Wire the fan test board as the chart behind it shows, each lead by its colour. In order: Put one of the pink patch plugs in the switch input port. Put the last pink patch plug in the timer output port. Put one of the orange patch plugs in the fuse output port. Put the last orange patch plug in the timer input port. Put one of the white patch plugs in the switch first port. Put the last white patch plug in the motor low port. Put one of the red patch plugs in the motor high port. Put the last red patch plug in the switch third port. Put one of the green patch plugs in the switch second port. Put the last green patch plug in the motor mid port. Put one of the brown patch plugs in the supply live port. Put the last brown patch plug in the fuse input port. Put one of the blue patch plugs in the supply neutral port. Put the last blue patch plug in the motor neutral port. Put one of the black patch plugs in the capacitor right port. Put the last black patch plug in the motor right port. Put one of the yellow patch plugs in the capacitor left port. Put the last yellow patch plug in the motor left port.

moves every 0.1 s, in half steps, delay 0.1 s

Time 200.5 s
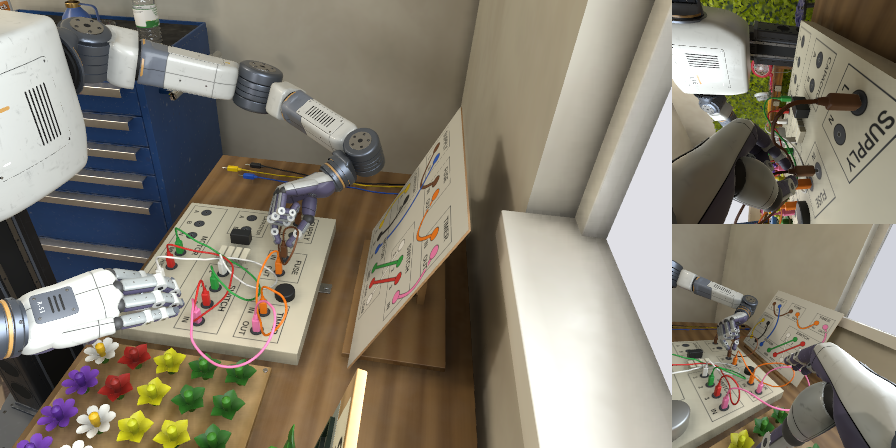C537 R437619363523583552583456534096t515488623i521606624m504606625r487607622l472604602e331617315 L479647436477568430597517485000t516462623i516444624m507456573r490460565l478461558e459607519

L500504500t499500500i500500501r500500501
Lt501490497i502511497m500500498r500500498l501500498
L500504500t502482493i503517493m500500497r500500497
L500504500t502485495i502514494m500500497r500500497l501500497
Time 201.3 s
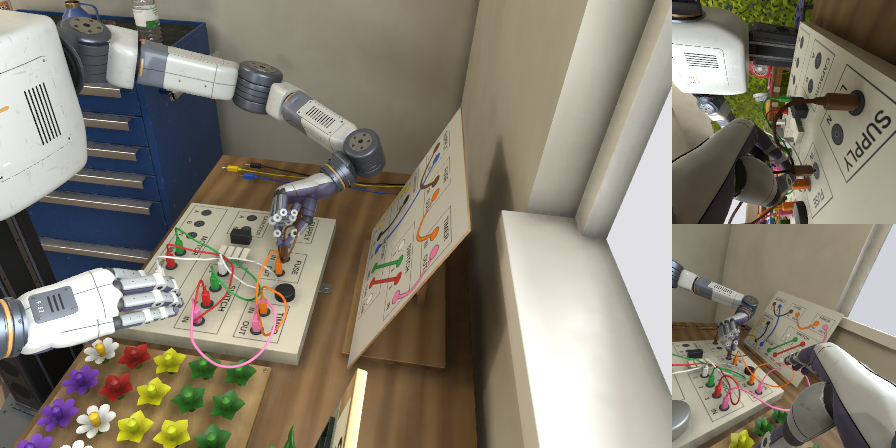C537 R437619363523583552583456534096t515488623i521606624m504606625r487607622l472604602e331617315 L479648436477569431597517485000t513459623i516444625m507456569r490460561l479461555e459607519

L503518502t504486494i503516493m500500497l500500498
L503520502t504485494i503517493m500500497r500499497l500499498
L503522502m500500497l500499498
L506522501m500500497
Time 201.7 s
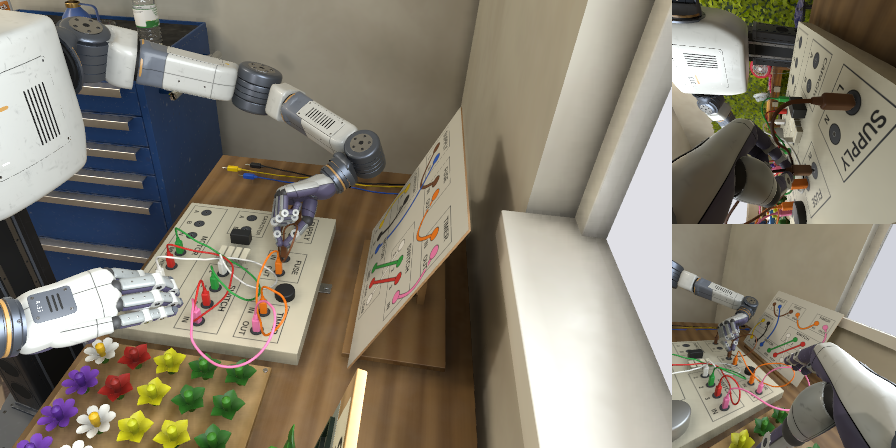C537 R437619363523583552583456534096t515488623i521606624m504606625r487607622l472604602e331617315 L479648436477568431597517485000t513458622i516444625m507456565r490459558l479460553e459608518

L506522501
L504522500m500499499r499499499l500499499
L502524501
L499524502
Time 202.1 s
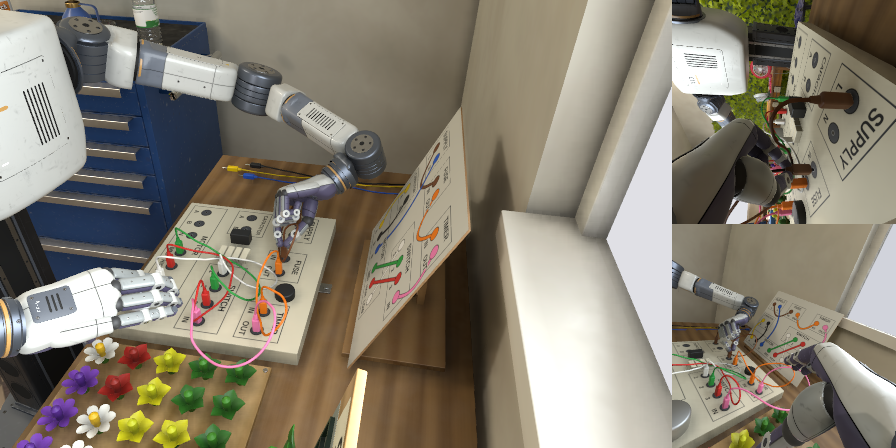C537 R437619363523583552583456534096t515488623i521606624m504606625r487607622l472604602e331617315 L479648436477568430597517484000t512457622i516443625m507455563r490458556l478459551e459608518

Lr500498499l500499500
hold
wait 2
L504522500
hold
